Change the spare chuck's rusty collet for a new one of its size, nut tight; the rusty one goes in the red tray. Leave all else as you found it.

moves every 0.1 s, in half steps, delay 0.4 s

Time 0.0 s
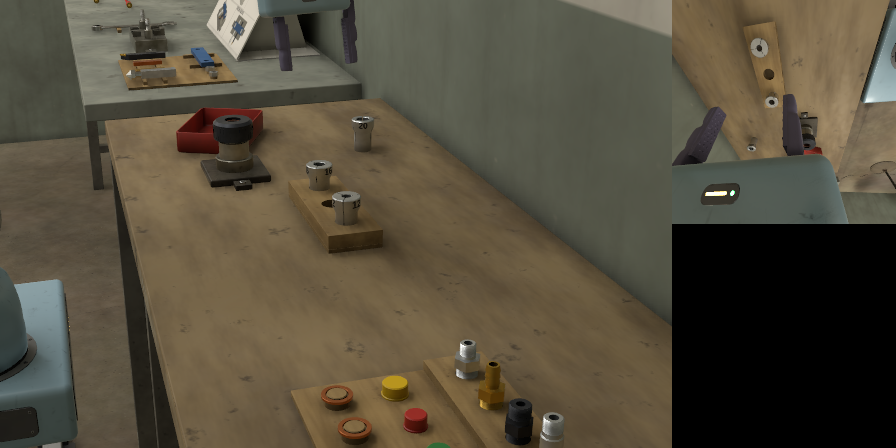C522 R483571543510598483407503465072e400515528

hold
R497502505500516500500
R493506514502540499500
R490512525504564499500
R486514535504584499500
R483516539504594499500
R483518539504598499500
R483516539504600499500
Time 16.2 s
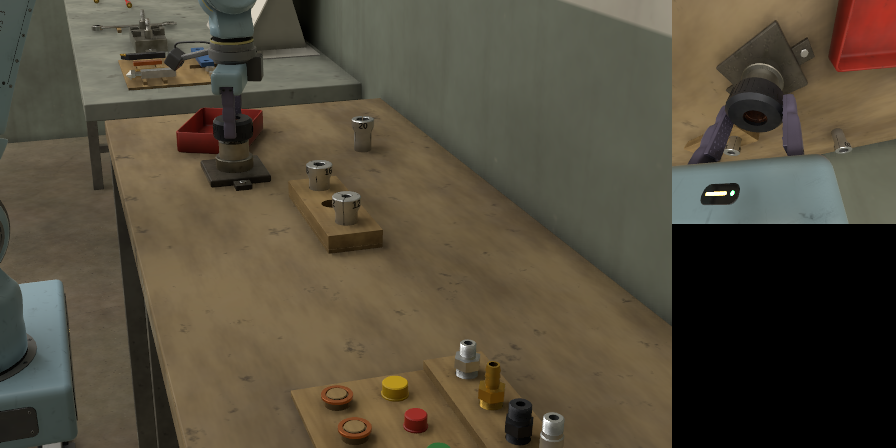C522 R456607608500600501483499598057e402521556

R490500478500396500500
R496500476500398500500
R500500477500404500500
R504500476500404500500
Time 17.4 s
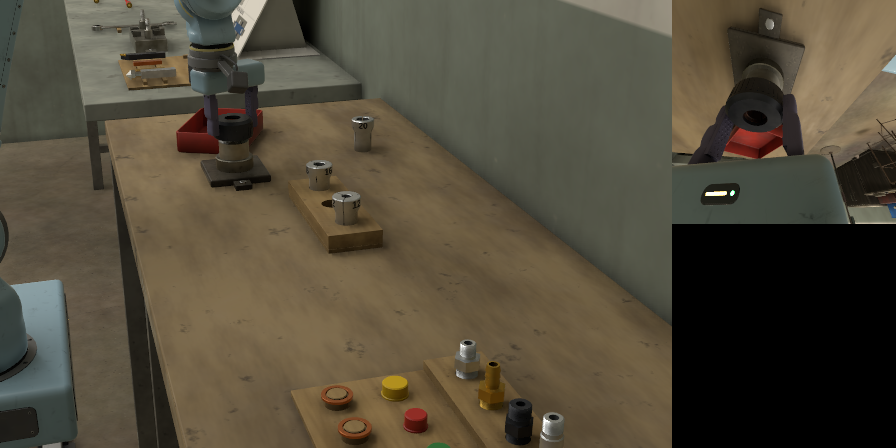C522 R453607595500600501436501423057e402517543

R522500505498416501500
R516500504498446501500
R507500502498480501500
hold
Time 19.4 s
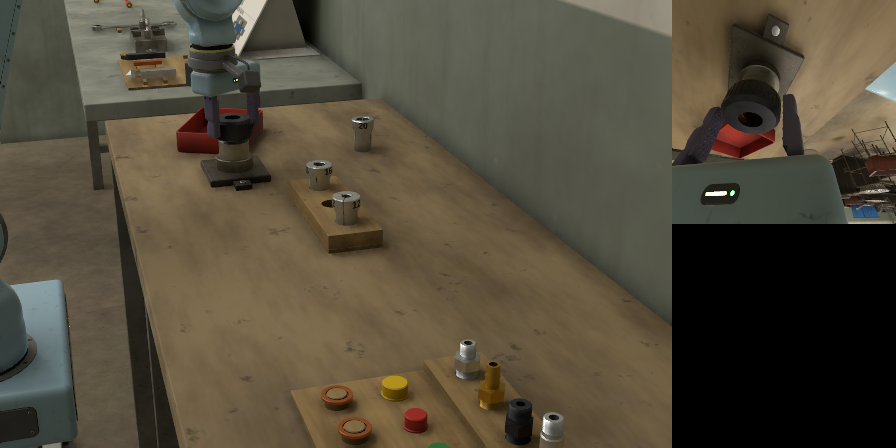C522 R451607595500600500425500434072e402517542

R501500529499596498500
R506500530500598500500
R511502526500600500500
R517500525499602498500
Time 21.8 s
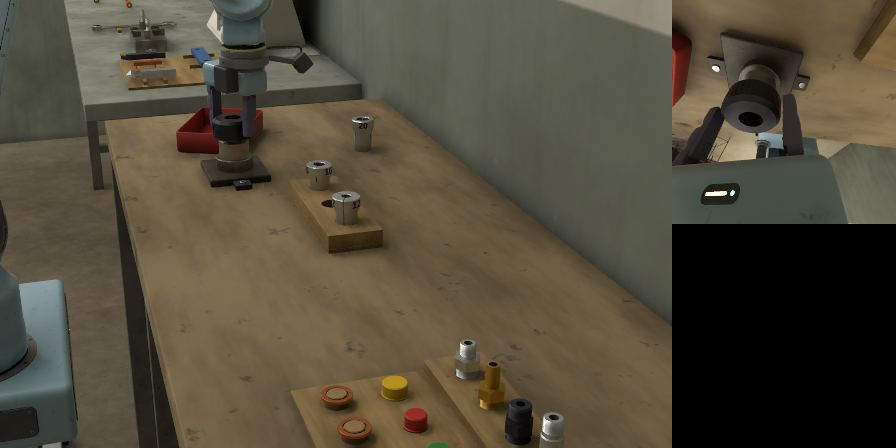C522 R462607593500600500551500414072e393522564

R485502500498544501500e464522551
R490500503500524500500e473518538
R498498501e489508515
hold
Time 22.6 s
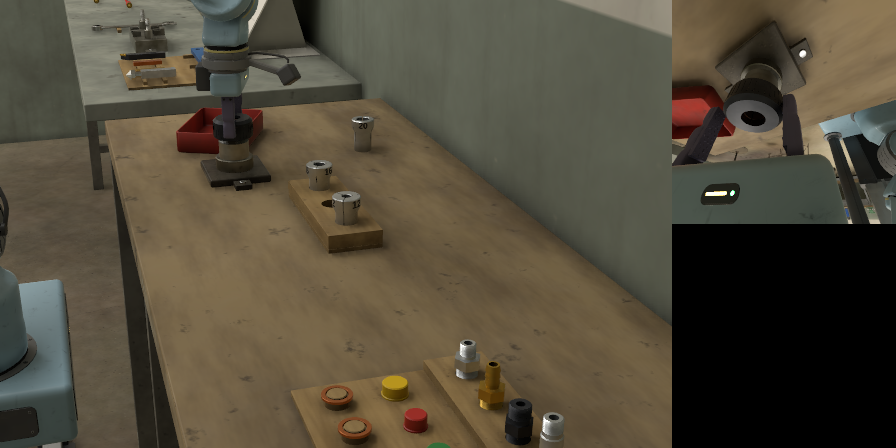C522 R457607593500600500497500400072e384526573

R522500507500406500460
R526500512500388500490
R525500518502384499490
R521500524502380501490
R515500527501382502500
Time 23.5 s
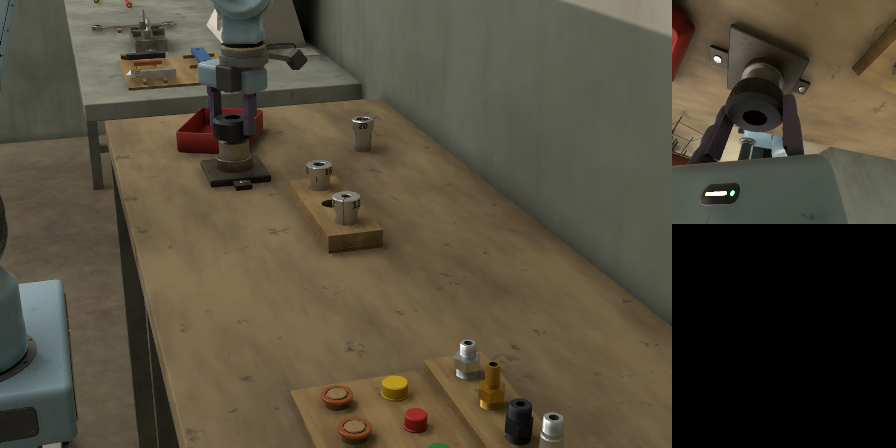C522 R464607597500600500590500456057e396524566

R484500527501382502500
R479500522501380502500
R475500517501380502500
R474500511499384502500
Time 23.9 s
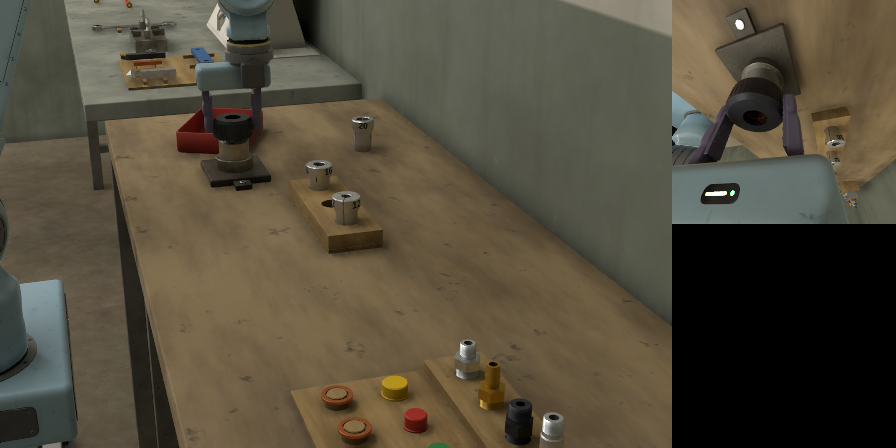C522 R464607603501600500591499541057e400523563

R474500503499388502500
R475500498499390502500
R475500492498388501500
R478500487498390501500
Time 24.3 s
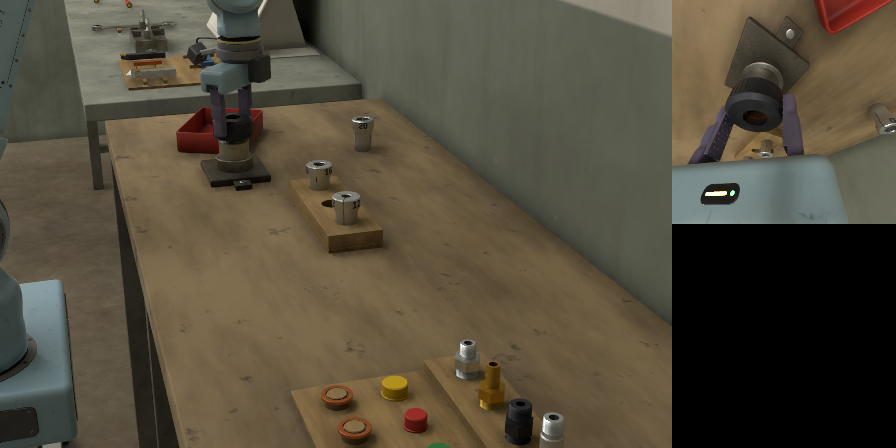C522 R459607608501600501524499597057e402522559

R483500484498396501500
R487500481498398501500
R490500478500398500500
R496500476500402500500
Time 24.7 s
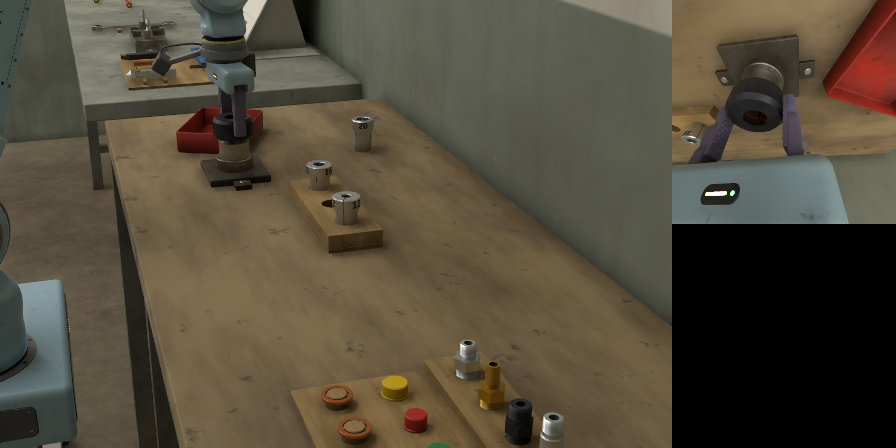C522 R454607607500600501444499583057e402520553

R500500477500402500500
R505500478500404500500
R509500479500406500500
R511502480500408500500e500498492
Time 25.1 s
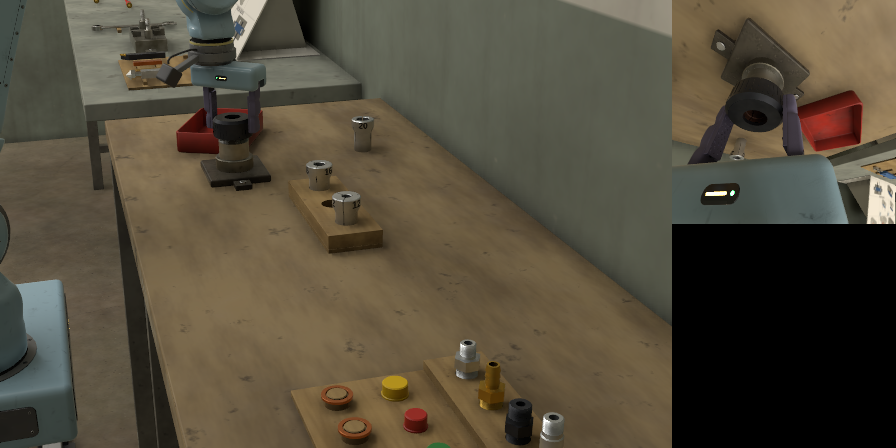C522 R450607602500600500402500520057e401518547

R516502481500406500500
R519500485498408501500
R522500488498406501500
R523500492498408501500
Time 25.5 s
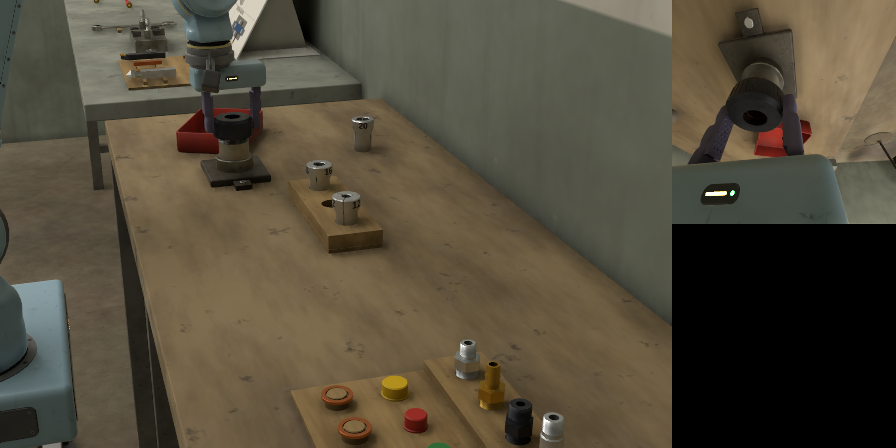C522 R451606597500600500414500449057e401517544

R522500496498414501500
R521500501498424501500
R519500503498430501500
R518500504498438501500
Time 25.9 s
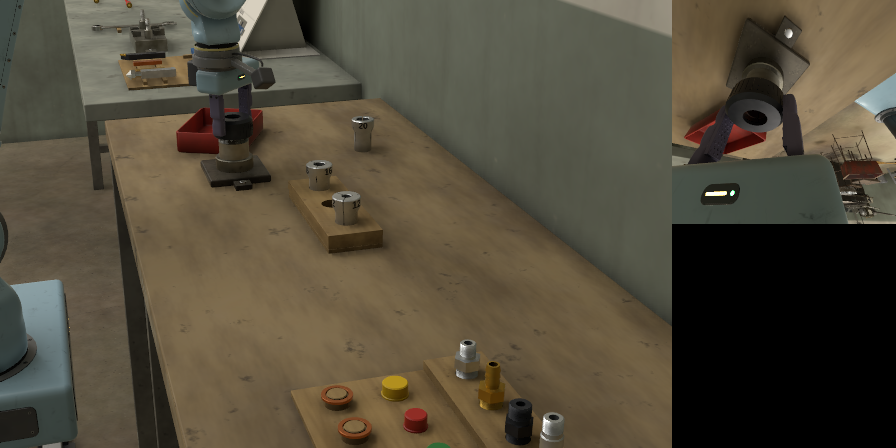C522 R455606594500600501468501405057e404518542

R509500504498464501500
hold
hold
R502502501498500501515
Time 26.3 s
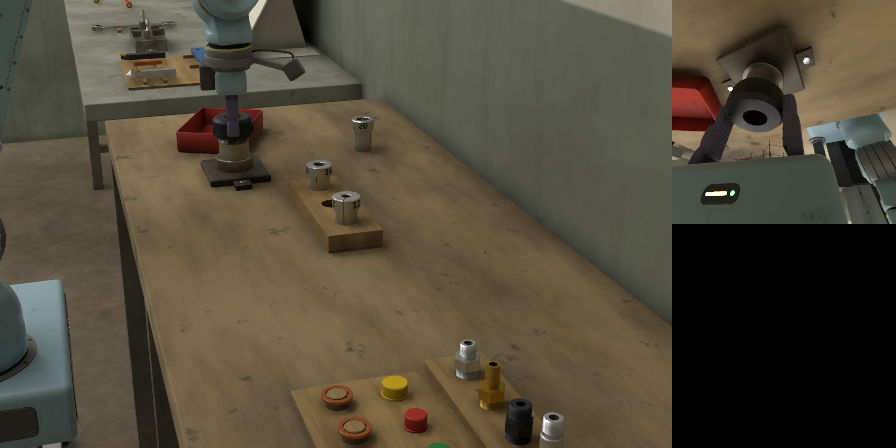C522 R459606594500600501525501403057e407518542

R502502499
R503502497
R500500494498508501500
R490500492500542500500
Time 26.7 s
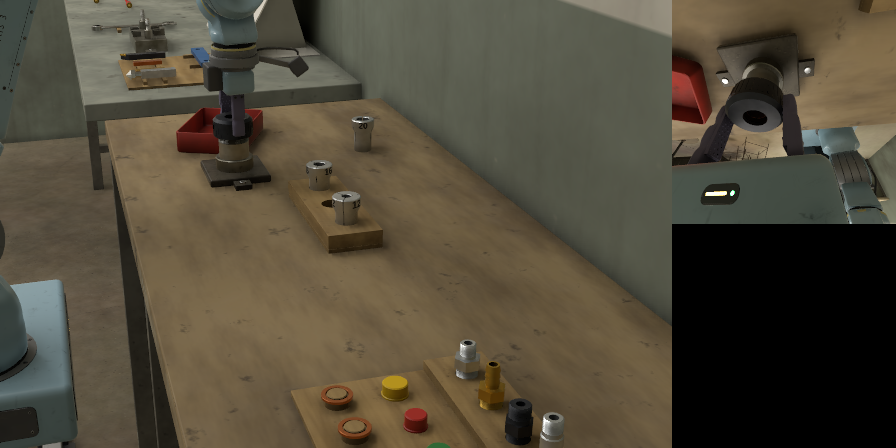C522 R460606594500600501535501406057e408519542

R478500493500578500500
R472498497499594498500
R472500503499596498500
R473500509500596500500
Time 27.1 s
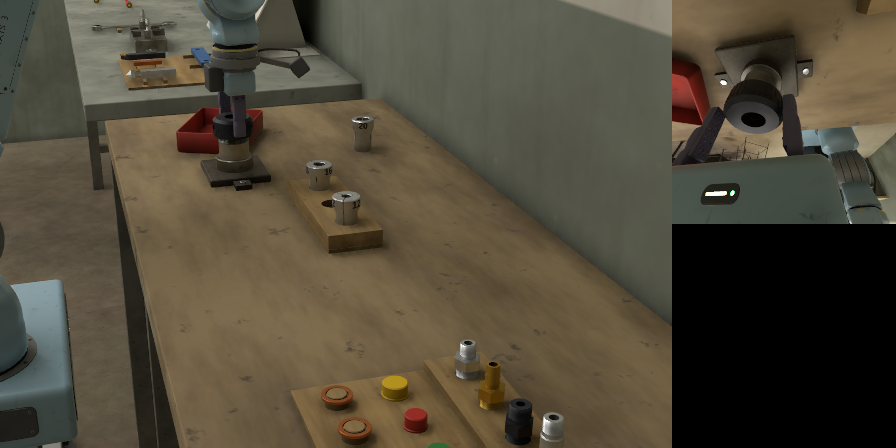C522 R460607593500600500529500404072e407518541

R476500512500592500500
R480500518499592498500
R483500521499592498500
R488500524500594500500
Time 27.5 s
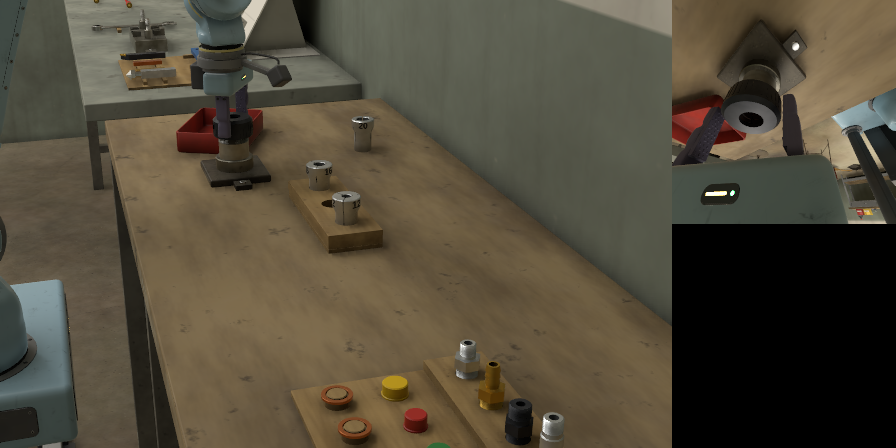C522 R454607593500600500461500408072e403517541

R491500527502594499500
R497500528499594498500
R501500529500596500500
R508500529500598500500
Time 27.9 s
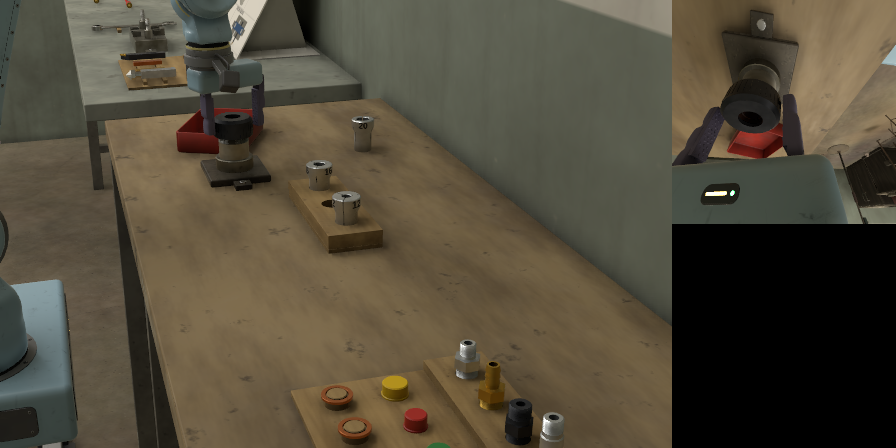C522 R450607597500600500410500456072e401517544

R511500526500600500500
R517500525499602498500
R522500521500604500500
R525500518500606500500
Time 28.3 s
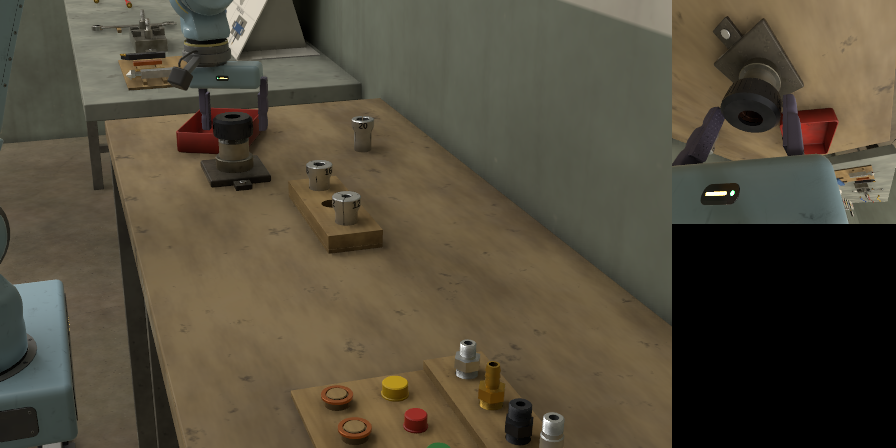C522 R450607603500600500404500527072e402519549

R530500511500608500500
R531500506499610498500
R532500498499612498500
R533500491502614499500
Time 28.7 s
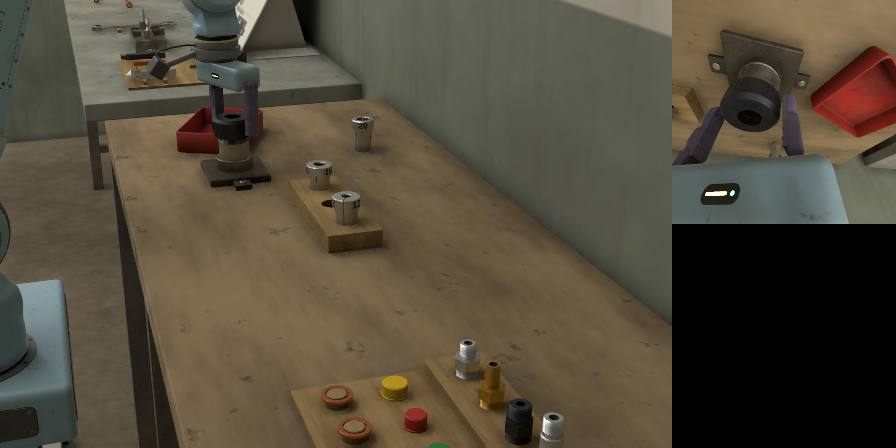C522 R454606608500600500451500587072e403521554

R529500484502614499500e495506520
R525500477500616500500
R518500473500616500500
R514500467500616500500
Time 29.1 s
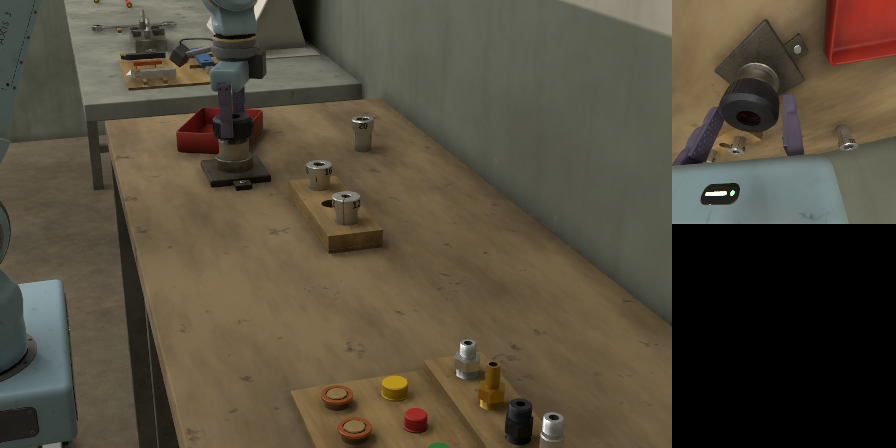C522 R461606609500600500533500594072e404523559

R506500467500612500500
R500500467500612500500
R492500469500610500500
R486500471500610500500
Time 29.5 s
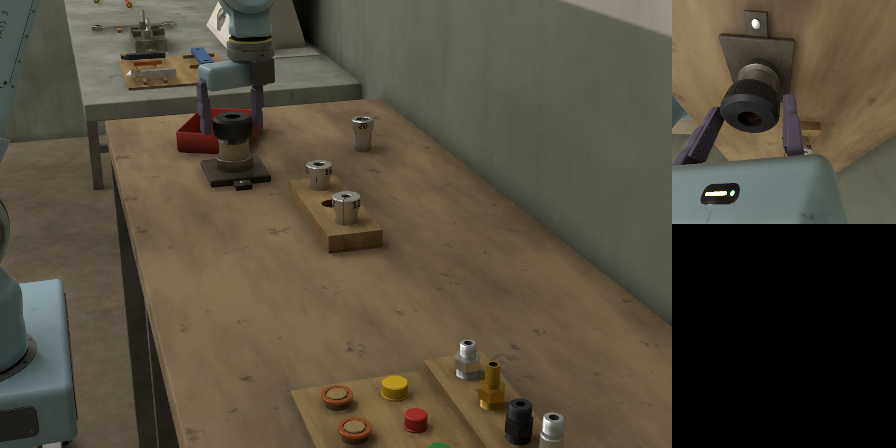C522 R466607603500600500594500533072e402523562

R481500474500608500500
R476500479498606501500e463498510
R478500487498586501500
R482500496500562500500
